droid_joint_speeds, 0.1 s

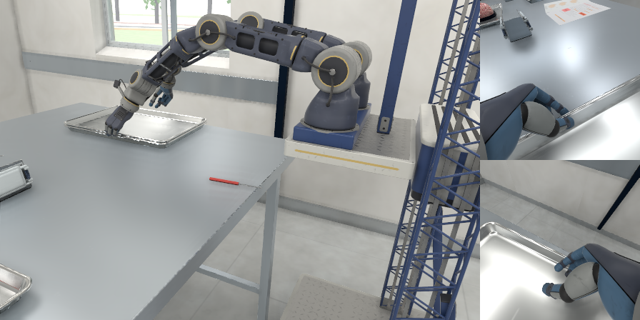R joints -1 73 26 51 116 -48 -30, 948 -48 76, 53 35 -77, 4 -92 -39, 15, tips 12 20 105, 13 58 105, 5 36 63, -8 34 56. L joints 1 73 -2 57 137 -31 -39, 937 218 32, 55 -23 -80, 5 -95 31, 0, tips 12 -30 104, 14 -46 105, 5 -37 56, -9 -34 51. Torso joints 672. Camera 38 1111 436, 37 -84 -38, -91 -42 4

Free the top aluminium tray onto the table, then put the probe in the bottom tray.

[0.00, 0.00, 0.00, 0.00, 0.00, 0.00, 0.00, 0.82, 0.000, 0.000, 0.000, 0.000, 0.000, 0.000, 0.000, 0.000, 0.000, 0.000, 0.000, 0.000, 0.00, -0.07, 0.01, 0.06, -0.01, -0.02, -0.01, 1.00, 0.000, 0.000, 0.000, 0.000, 0.000, 0.000, 0.000, 0.000, 0.000, 0.000, 0.000, 0.000, 0.000]
